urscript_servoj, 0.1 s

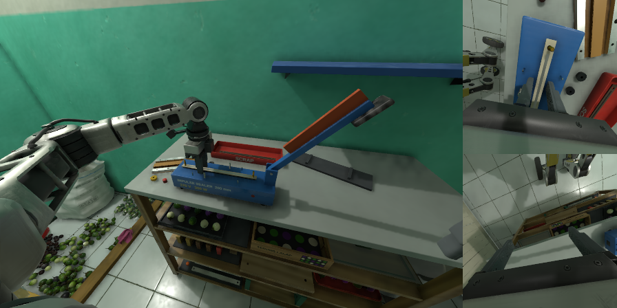R joints 128 66 -103 126 -64 99 -120, 319 -251 221, 0 0 -100, 0 100 0, 110. L joints 80 53 -76 91 84 -96 -46, 482 293 81, 0 0 -100, 99 13 0, 27. Torso joints 387. Base. Camera 122 34 429, 77 32 -56, 38 -93 0
servoj([2.2417, 1.1531, -1.7897, 2.1912, -1.1232, 1.7355, -2.0978]) # right
rq_move(0) # right
servoj([1.3975, 0.9300, -1.3275, 1.5916, 1.4696, -1.6776, -0.7957]) # left
rq_move(193) # left
set_torso([0.387])
set_base([0.000, 0.000, 0.0000])

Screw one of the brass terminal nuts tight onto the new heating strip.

servoj([1.4009, 0.9298, -1.3253, 1.5915, 1.4718, -1.6825, -0.7919]) # left
set_base([0.000, 0.000, -0.0002])
